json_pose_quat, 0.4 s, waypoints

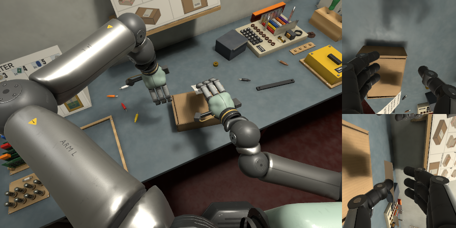R 544 157 202, 90 33 -28, 26 11 96, 18, tips 0 -19 144, 23 17 147, 0 17 147, -23 17 146. L 583 319 169, 15 -12 -98, 98 16 13, 70, tips 0 45 145, 23 -42 147, 0 -43 147, -23 -42 147. Base. Camera 117 229 763, 51 8 -85, -2 -99 -11
{"right": {"position": [0.544, 0.157, 0.202], "rotation": [0.347, 0.453, 0.660, 0.489], "gripper": 0.018, "thumb": [0.000, -0.019, 0.144], "index": [0.023, 0.017, 0.147], "middle": [0.000, 0.017, 0.147], "ring": [-0.023, 0.017, 0.146]}, "left": {"position": [0.583, 0.319, 0.169], "rotation": [0.095, 0.646, 0.757, 0.005], "gripper": 0.070, "thumb": [0.000, 0.045, 0.145], "index": [0.023, -0.042, 0.147], "middle": [0.000, -0.043, 0.147], "ring": [-0.023, -0.042, 0.147]}, "base": [0.000, 0.000, 0.000]}

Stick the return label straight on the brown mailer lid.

{"right": {"position": [0.542, 0.167, 0.201], "rotation": [0.339, 0.443, 0.667, 0.493], "thumb": [0.000, -0.018, 0.144], "index": [0.023, 0.018, 0.147], "middle": [0.000, 0.016, 0.146]}, "left": {"position": [0.576, 0.330, 0.169], "rotation": [0.091, 0.636, 0.767, 0.004], "index": [0.023, -0.043, 0.147], "ring": [-0.023, -0.043, 0.147]}, "base": [-0.002, 0.006, -0.029]}
